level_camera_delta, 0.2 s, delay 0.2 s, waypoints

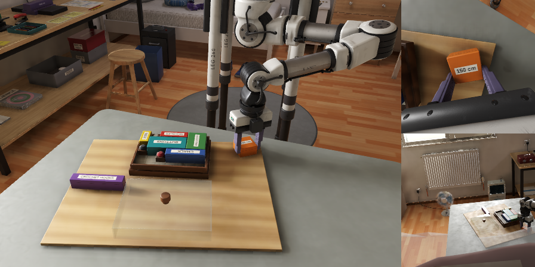R 143 576 785, 0 100 0, 94 0 33, 54. Base. Camera 613, 0 56 83, 100 -1 0

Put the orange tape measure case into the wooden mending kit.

R496475499500500500489 B500500500
